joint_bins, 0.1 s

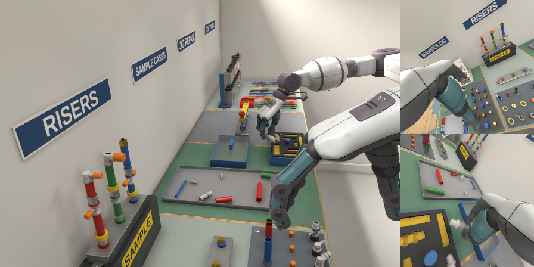R joints 131 100 -113 115 94 -47 -26, 555 -539 106, 8 -9 -99, 81 58 1, 4, tips 21 41 153, 24 75 155, 9 56 79. L joints 89 70 -19 119 78 -106 35, 584 418 445, 0 0 -100, -100 0 0, 119, tips 22 14 152, 30 -130 154, 6 -130 154. Torso joints 458. Base. Camera 722 761 714, 9 -91 -41, -100 -7 -6

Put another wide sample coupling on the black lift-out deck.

130 132 128 120 147 115 91 0 128 128 128 128 128 128 128 128 128 128 128 128 128 128 128 128 255 128 128 128 128 128 128 128 128 128 128 128 128 128
